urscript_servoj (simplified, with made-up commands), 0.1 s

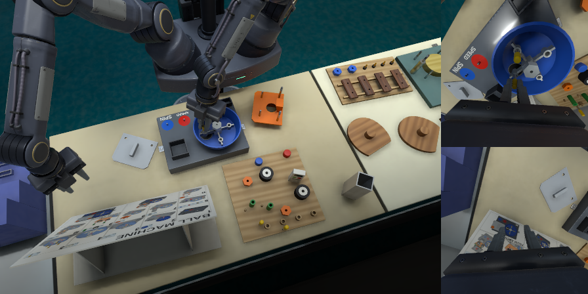R joints 28 29 -5 78 -16 63 -56, 455 -502 182, 0 0 -100, -49 87 0, 41. L joints -48 50 1 110 -36 26 36, 343 -120 108, 17 -16 -97, 70 72 0, 10. Torso joints 510. Base. Camera 781 -185 913, -40 11 -91, 27 96 0
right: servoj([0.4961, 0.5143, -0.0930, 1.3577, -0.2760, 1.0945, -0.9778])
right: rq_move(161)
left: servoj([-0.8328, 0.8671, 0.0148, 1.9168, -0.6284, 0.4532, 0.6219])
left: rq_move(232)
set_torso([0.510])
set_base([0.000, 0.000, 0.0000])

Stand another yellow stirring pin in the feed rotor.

right: servoj([0.4949, 0.5110, -0.0930, 1.3596, -0.2764, 1.0953, -0.9773])
left: servoj([-0.8346, 0.8670, 0.0104, 1.9211, -0.6307, 0.4460, 0.6242])
left: rq_move(197)
set_base([0.000, 0.000, 0.0004])
